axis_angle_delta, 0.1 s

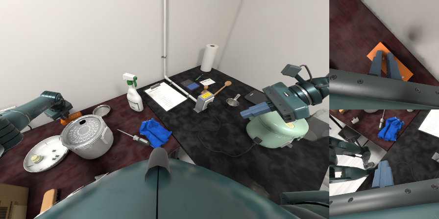R 336 -287 296, 11 70 -71, 99 -17 -1, 0. L 566 605 40, 17 40 -90, 91 -42 -2, 12. Base. Head -2 47. Camera 108 -4 580, 68 -3 -74, -4 -100 0

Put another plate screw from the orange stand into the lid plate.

right position: 0.0 0.0 0.0; gripper: 0.3
left position: 0.1 0.1 0.0; gripper: 1.1
base: 0.0 0.0 0.0
